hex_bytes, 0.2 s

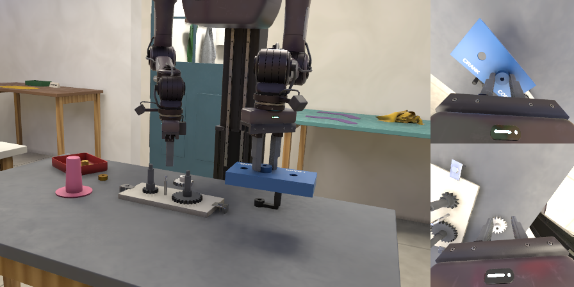R -120 295 1110, 0 100 0, -12 0 99, 40. L 118 217 818, 0 100 1, -91 0 -42, 31. Base. Camera 362, 1 21 98, 100 -5 0

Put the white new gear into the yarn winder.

69A7698177F880E79DA308077FF804800800800FFF800800800
